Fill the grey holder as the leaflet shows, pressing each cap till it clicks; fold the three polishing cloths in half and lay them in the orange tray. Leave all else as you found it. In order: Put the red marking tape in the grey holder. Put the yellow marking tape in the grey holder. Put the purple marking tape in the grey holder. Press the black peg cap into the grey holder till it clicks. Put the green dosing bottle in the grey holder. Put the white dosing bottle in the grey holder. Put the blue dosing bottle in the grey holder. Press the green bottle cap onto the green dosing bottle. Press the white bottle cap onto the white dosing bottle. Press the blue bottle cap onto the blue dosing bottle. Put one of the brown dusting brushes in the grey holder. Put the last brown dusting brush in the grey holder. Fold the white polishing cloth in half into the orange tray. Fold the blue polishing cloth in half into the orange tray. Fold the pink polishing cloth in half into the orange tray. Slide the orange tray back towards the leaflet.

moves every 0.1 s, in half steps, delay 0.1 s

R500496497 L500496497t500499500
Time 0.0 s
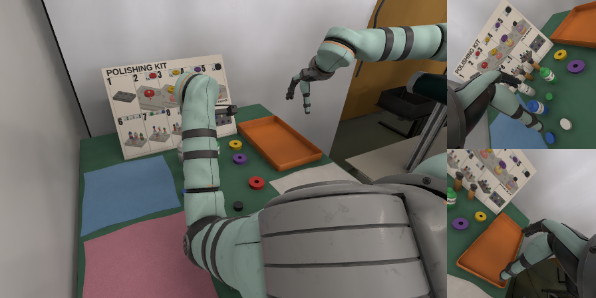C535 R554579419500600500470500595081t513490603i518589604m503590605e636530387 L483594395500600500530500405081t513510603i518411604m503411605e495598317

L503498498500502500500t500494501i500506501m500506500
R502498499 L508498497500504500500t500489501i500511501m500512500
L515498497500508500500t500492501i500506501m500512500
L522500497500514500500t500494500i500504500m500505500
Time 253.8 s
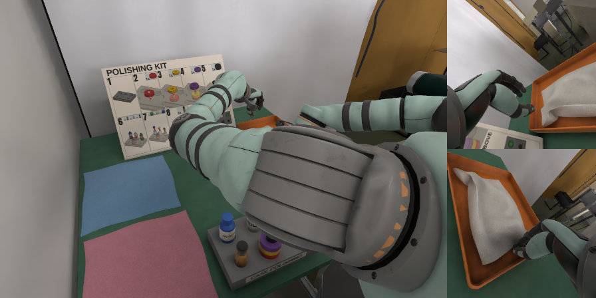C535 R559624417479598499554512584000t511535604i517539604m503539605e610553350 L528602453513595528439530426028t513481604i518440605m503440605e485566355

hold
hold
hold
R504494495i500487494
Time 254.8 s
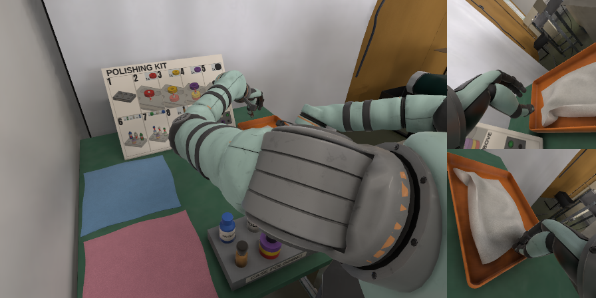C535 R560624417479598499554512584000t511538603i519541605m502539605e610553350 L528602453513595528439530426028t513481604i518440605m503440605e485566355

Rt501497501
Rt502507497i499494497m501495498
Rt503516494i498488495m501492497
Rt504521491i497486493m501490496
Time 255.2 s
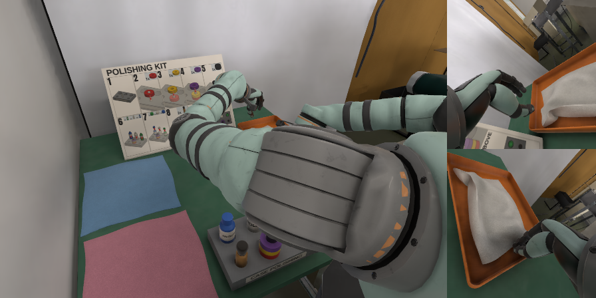C535 R560624417479598499554512584000t511537604i519539605m503539605e610553350 L528602453513595528439530426028t513481604i518440605m503440605e485566355

Rt504520491i497488494m501492496
hold
hold
R504496495t500498500i500503501m497502500
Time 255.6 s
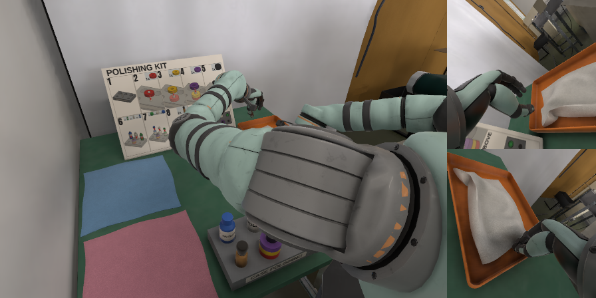C535 R560624417479598499554512584000t512539603i519538604m506539606e610553350 L528602453513595528439530426028t513481604i518440605m503440605e485566355

Rt499497500i500504501m497503500
R504496492t499497500i500503501m497503500
R506496491t501506498i499493498m499495499
R508496490t502514494i498488495m500492497
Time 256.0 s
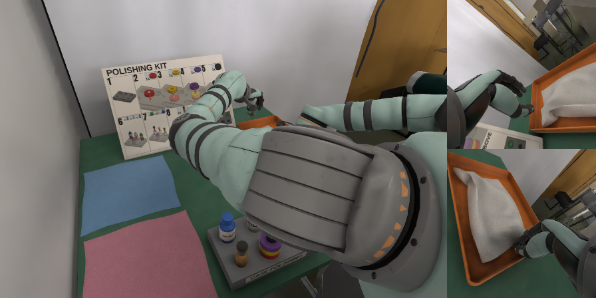C535 R560624416479598499554512584000t511539603i520540605m502540606e612552351 L528602453513595528439530426028t513481604i518440605m503440605e485566355

R507498485t503517492i497486493m502491496
R507498485i496490495
R508496487t503513494i496492496m502492496
R508496487t501511494i499491496m499493496
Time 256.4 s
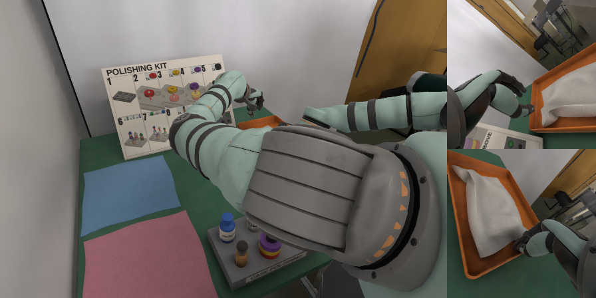C535 R561624414479598499553512584000t512544601i518538604m505539605e615551353 L528602453513595528439530426028t513481604i518440605m503440605e485566355

R506496488t500503498i500496498m499496498
R505496489t500495501i503500500m500499500
Rt501495501
R504498495i502501501
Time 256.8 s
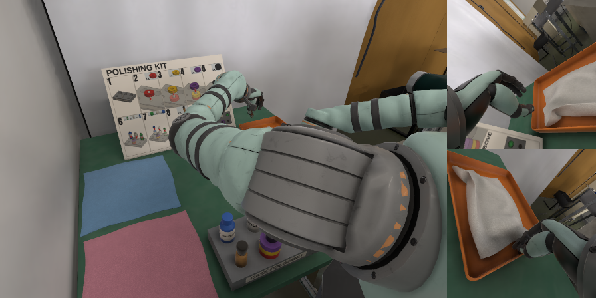C535 R562624413479598499553512584000t511543601i520538604m502539606e616550353 L528602453513595528439530426028t513481604i518440605m503440605e485566355

hold
Rt498497500
Rt498497500i501501500
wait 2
R504496495t498497501 L504496495t500504500i500497500m500496500
R504496492 L505496494498502501500t500508500i500492500m500492500
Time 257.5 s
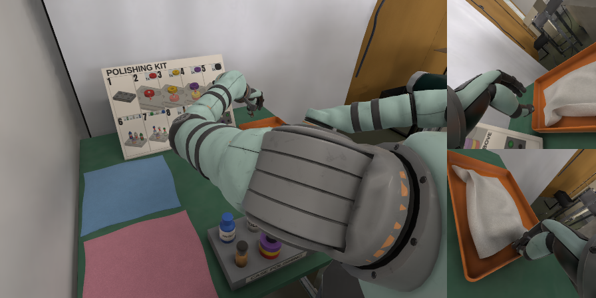C535 R562625412479598499553512584000t511541600i520537604m502538606e616550353 L528602453513595528439530427029t513481604i518439605m503440605e485566355

R505496489i502503501 L507496493
R506496488500502497500t497497500 L511498492498504501500
R508496484 L513500491497506502500
R508496480500502497500m501499499 L515498487495506503500
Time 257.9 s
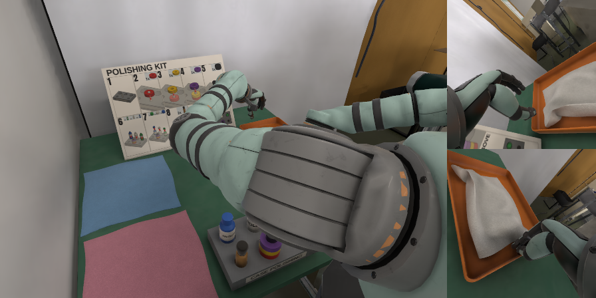C535 R563625411480598500554511583000t511541600i521538604m502538606e618549354 L530602452513596526437529428043t513488604i518433605m503433605e486566355

R511496478499502496500 L518498485495506503500
R512496475 L521500485495508503500
R514496471498502497500i502503501 L525502483495510506500
R515496470498504494500 L526502482495512506500
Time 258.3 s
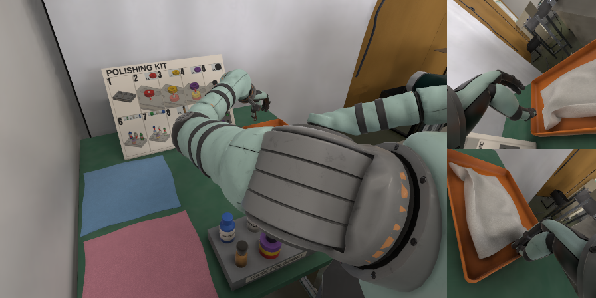C535 R565624405483599499556510582000t512541599i521538604m503538605e620546355 L534604449511597521431523431044t513489604i518432605m503433605e487566356

R517496469498504494500t496497501 L528502480492512506500
R517496466498504494500 L529504479492512506500
R515496462498504494500i502503501 L531504478492514506500
R515496462498502494500i502504502m500501500 L531502478492514506500
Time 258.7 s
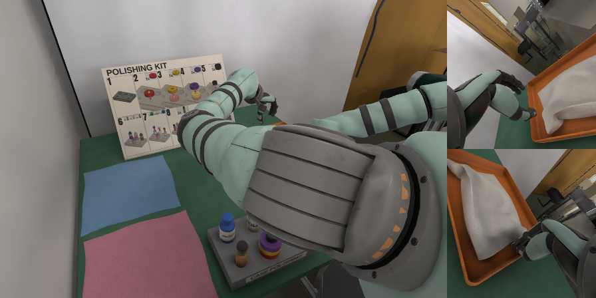C535 R568625399487599499559508581000t512541599i521538604m503538605e622543355 L540605445509598515425517436044t513489604i518432605m503433605e490565358

R516496464498502494500m500503500 L529502479492512506500
R516496467498504494500 L529504479492512506500
R514496468498504494500 L528502480492512506500
R514496471498502494500m500501500 L523500481493512505500
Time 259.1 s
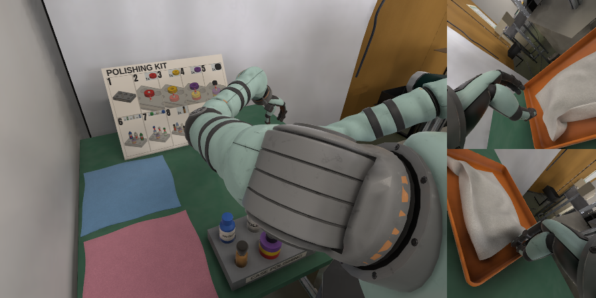C535 R571624392491600499561506579000t512542599i523541605m503540605e622540356 L546607441506600508418509443044t513489604i518432605m503433605e494565359

R513496474498502494500t495496501 L522502482495510506500
R512496475498504494500 L523502484495508506500
R508496477i499500500 L520500486495508503500
R508498480500502497500 L515500487497506502500
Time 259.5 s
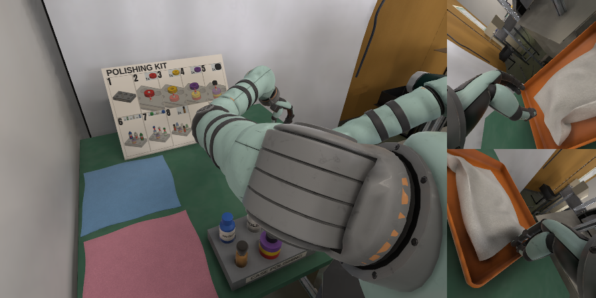C535 R574624386495600498563504578000t512542599i523542605m503540605e622538356 L551608438502600503414503450044t513489604i518432605m503433605e497564361

R508498484499502496500 L514500488497506502500
R508496484 L515498490497506502500
R507496485i500499500 L511498492497504502500
R505496489e506508501 L509498491
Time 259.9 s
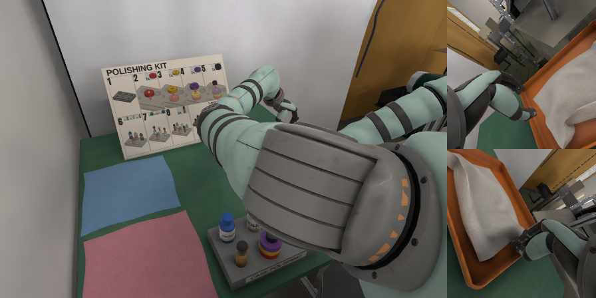C535 R575624383497600498563503577000t512542599i522542605m503540605e622537356 L553609436501600500412501453044t513489604i518432605m503433605e499564361

R504496492499500498500i499499500 L507498493498502501500
hold
R502498496 L502496496
Rm501500500
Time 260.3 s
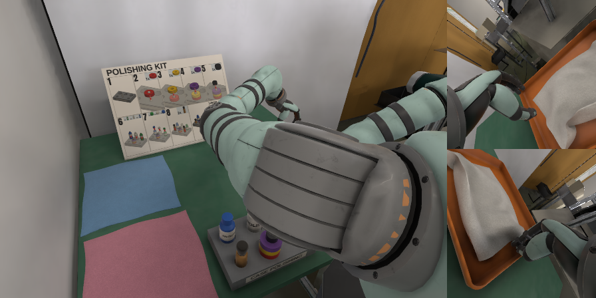C535 R576625382498600497563503577000t512541599i521542606m504540605e623538356 L554609435500600499411500454044t513489604i518432605m503433605e500564362

hold
Ri499499500
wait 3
R502498499m500501500
hold
hold
R500496497t495497500
Re486488498
Re477474494
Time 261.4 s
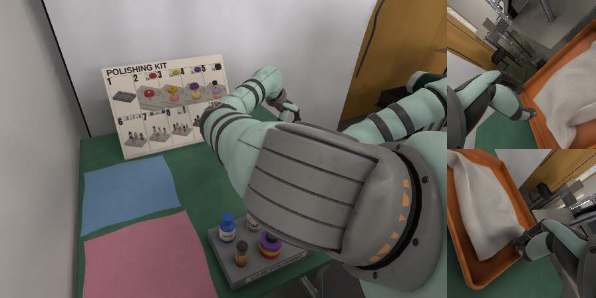C535 R576625382498600497563503577000t512541599i521542606m504540604e621537356 L554609435500600499411500454044t513489604i518432605m503433605e500564362

Re477476494
Ri500499500
hold
hold
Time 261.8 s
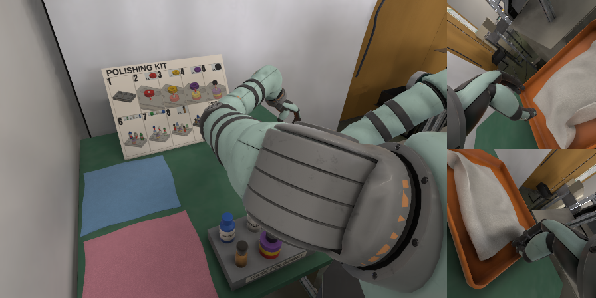C535 R576625382498600497563503577000t512541599i521542605m504540604e619533355 L554609435500600499411500454044t513489604i518432605m503433605e500564362

Rt495499500 Lt500499500i500501500m500501500
R502496499500502500500t495496501i501501501m499504502 L502498496t500498500
R502492499500504500500t495485502i501511502m499511502 L502502496501502502500t500493500i500504500m500503500
R503486500502508499500t495474502i501522503m500521502 L503506498501504502500t500498500i500502500
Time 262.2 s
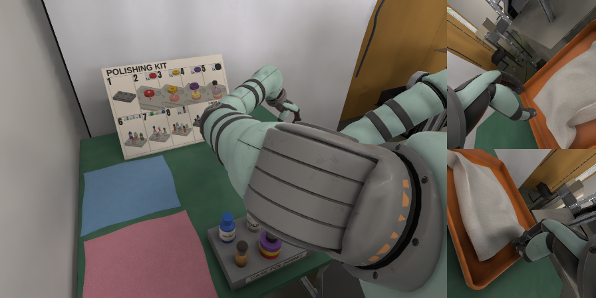C535 R576624383498600497565503576000t512538599i522544606m503542605e618533355 L554610435500600500411500454040t513486604i518434605m503434605e500564362

R502482503502512499500t495473501i499523501m499522501 L506512498502506499500t500496500i500503500
R505482507502514499500t498481501i498513500m500513499 L508516497502508499500t500490498i500507499m500504499
R507482507502518499500t500487502i498508499m500509500 L508520497500506500500t500499500i500501500m500501500
R510488508502522499500t502495502i498503499m501505500 L508520497501504502500t500503500
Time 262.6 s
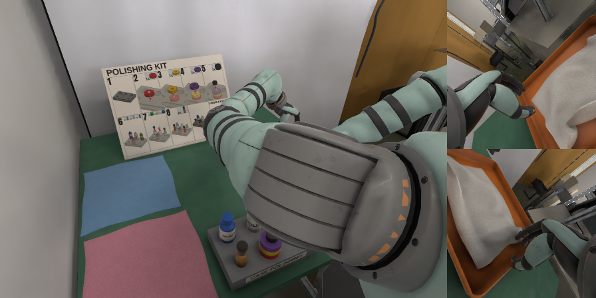C535 R576621384499600498571502570038t507513601i521564607m503562605e617531354 L555613436500600500409500458029t513480604i518439605m503437605e503566362

R510494508502524499500t503499502i498502499 L506518498
R510498508502524499500t502502501 L504516499500500500500
R513498508502522499500t502502501i499500499 L503514498
R512500506500518500500 L503512498
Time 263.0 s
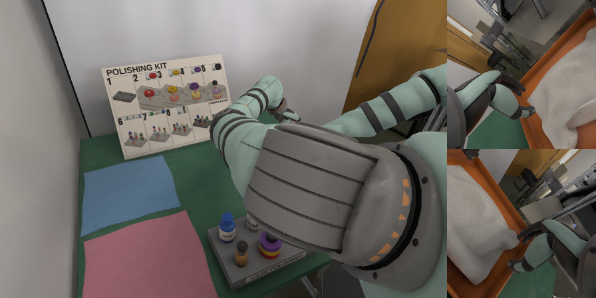C535 R578621386499600500583501556044t510510603i519567606m504566606e616533354 L556618436500600500409500459035t513484604i518436605m503437605e506568362

R510500503500514500500 L505508497
R507498503502512499500 L505506497
R507498503502510499500t501500501i499500500 L503504498
R506498501500506500500t502500501
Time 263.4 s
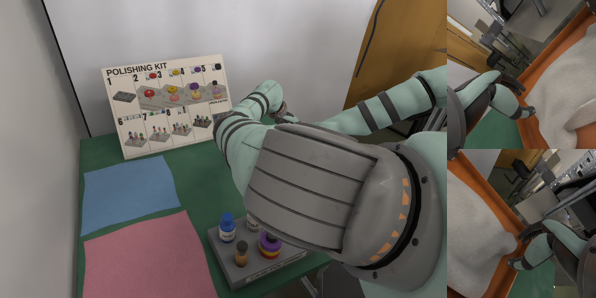C535 R580621388500600500589500546043t511511604i518566606m504566606e615535354 L557621436500600500409500459036t513485604i518436605m503437605e507569362

R504498499500504500500 L502498496
Rt501501500 L502498496
hold
hold
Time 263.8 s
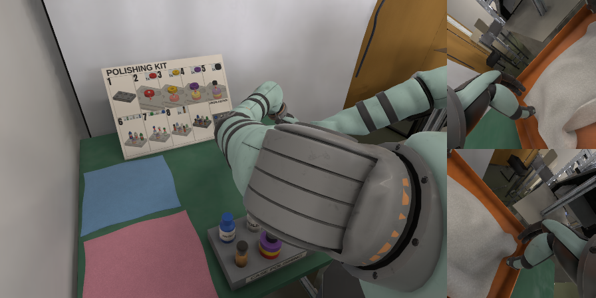C535 R580621388500600500590500544042t513512605i518566606m504566606e615535354 L557622436500600500409500459036t513485604i518436605m503437605e507569362

R500504500 L498502497
R498510501500498500500 L493510497
R500512500 L495514496
R502514499 L499514496
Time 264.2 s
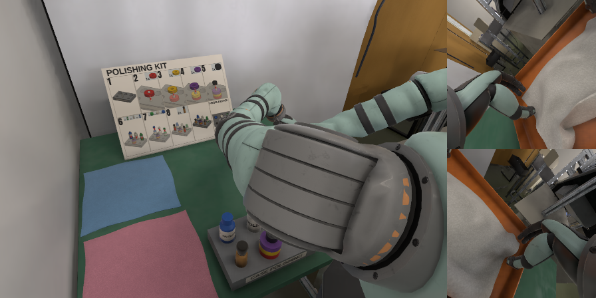C535 R580624389500600500589500545042t513512604i518566606m504566606e615537354 L556625436500600500409500459036t513485604i518436605m503437605e508570361

R500512497 L502512496
R500508497 L502510496
R503504498 L502506496
R503502498 L502504496
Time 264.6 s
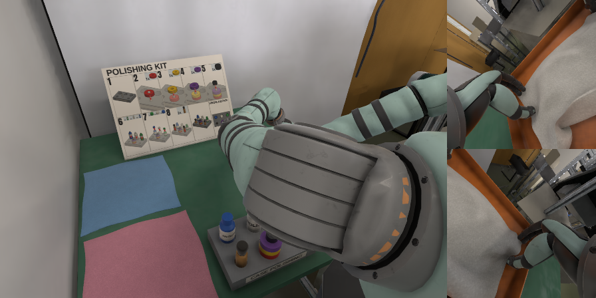C535 R580626389500600500589500545042t513512604i518566606m504566606e614539354 L556627436500600500409500459036t513485604i518436605m503437605e509571361

L499504496t500500501
R502500499
hold
hold
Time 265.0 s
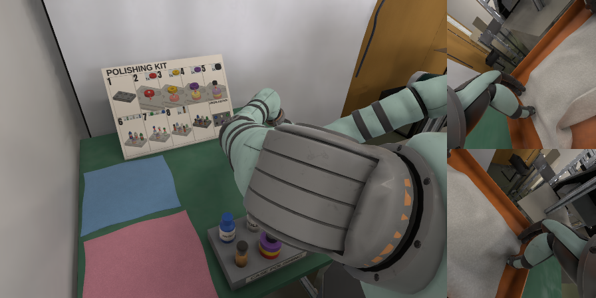C535 R580627388500600500589500545042t513512604i518566605m503567605e614540353 L556627436500600500409500459035t513485604i518436605m503437605e510571361

Lt500501500
hold
Ri500500499
Rm499501499
Li500500501
Rt500503500i500497500m500497500 Lt500498500i500502500m500502500
Rt500505500i500496500m500496500 Lt500495500i500505500m500505500
Ri500496500m500496500 Li500506500
Rt500504500i500496500m500495500 Lm500505500
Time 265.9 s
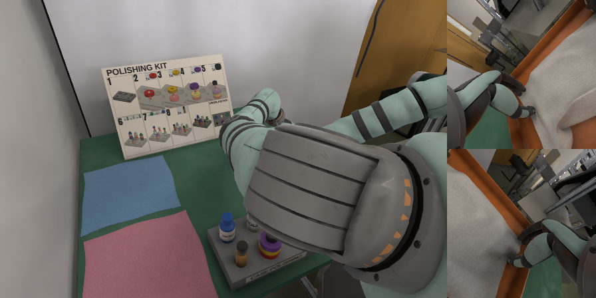C535 R580627388500600500589500545034t513517604i518562605m503563605e614540353 L556627436500600500409500459032t513484605i518439606m503439605e510571361

Rt500504500i500496500 Lt500499500i500506500m500505500
Rt500504500m500496500 Li500507500m500505500
Rt500504500i500496500m500495500 Li500507500m500505500
Rt500504500 Li500503499m500506500
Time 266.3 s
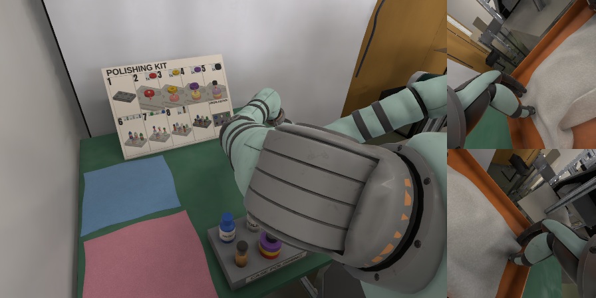C535 R580627389500600500589500545025t513521605i518558605m503557605e614540353 L556627436501600501409501459030t512484605i518442607m503442606e510571361

Rt500504500i500497500m500495500 Lm500506500
Rt500505500i500497500m500495500 Lt500498500i500504499m500502500
Ri500497500m500495500 Lt501490498i500509498m500503498
Rt500505500i500497500m500495500 Lt501483496i500513497m500506498
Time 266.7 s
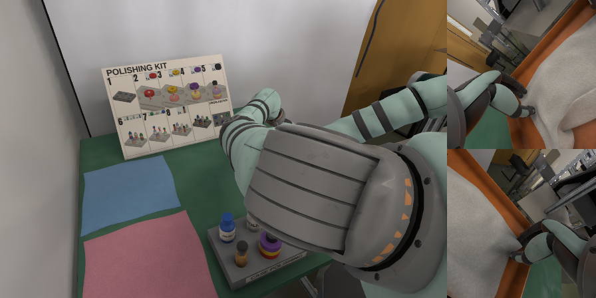C535 R580627388500600500589500545015t513525605i518554605m503552605e614540353 L556627436500600501409501459024t513482604i518447605m503444605e510571361

Rt500505500i500496500m500495500 Lt502478494i499514495m500508497
Rt500505500m500495500 L502504496i499511496
Rt500505500i500496500m500495500 Lt501488497i500508498m500505499
Rt500505500i500496500m500495500
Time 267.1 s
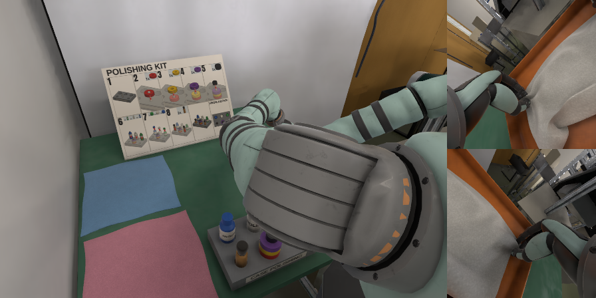C535 R580627389500600500589500545005t513531605i518551605m503546605e614539354 L556627436500600500409500459002t514468602i517456603m503451603e510571361

Rt499505500i500496500m500495500 Lt501491497i500507498m500503500
Rt499506500i500496500m500494500 Lt501489496i499509497m500504500
Rt500506499i500495500m500494499 Li499510497
Rt500508499i500495500m500497499 Lt501488495m500504499
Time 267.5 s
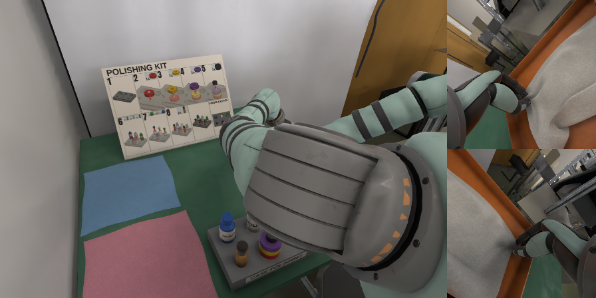C535 R580626389500600500589500545000t513534606i518548606m503543607e614539354 L556627436500600500409500459000t514468602i517456604m503454603e510571361

Ri500494500m501498499 Lt501486495i500511496m501504499
Ri500493499
Rt500511496i499491497m501493498
Rt501519493i498487495m501490496 Lt501484494i497511496m500503499
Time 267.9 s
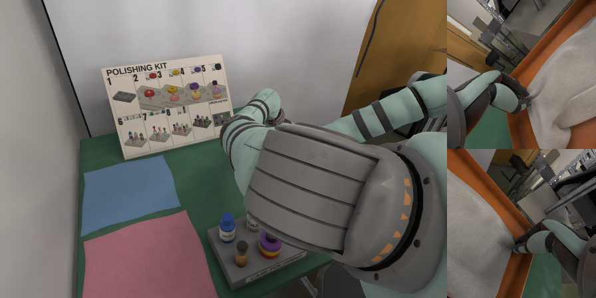C535 R580626389500600500589500545000t513535606i518545606m503542606e614539354 L556627436500600500409500459000t514469603i520458604m504456603e510571361

Rt502527489i498483493m501489495 Lm500504499
hold
Ri499484493 Lt503483494i500512495
Lt503482493m500504498
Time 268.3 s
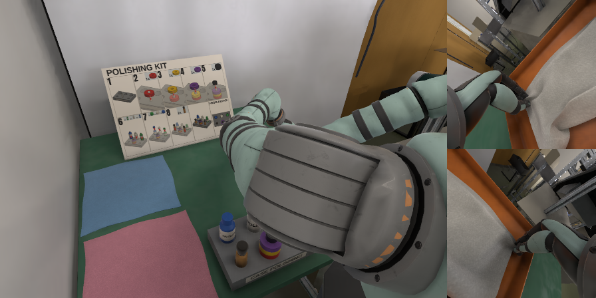C535 R580626388500600500589500545000t513537605i517544606m503534604e614539353 L556627436500600500409500459000t511470603i515458604m504457604e510571361

Li501512495
hold
Li501513494
Li497511495
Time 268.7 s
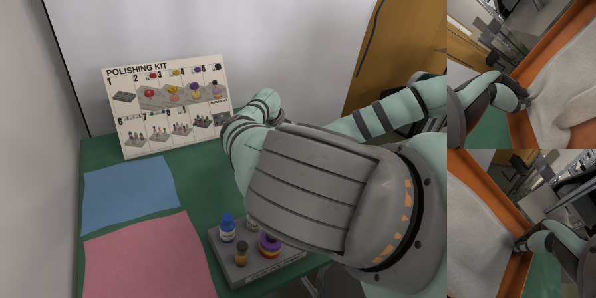C535 R580626388500600500589500545000t513538605i518545606m504534603e614539354 L556627436500600500409500459000t511469603i518460605m504457604e510571361

Lm500504498
hold
hold
Lt503480493i496511495m500505498
hold
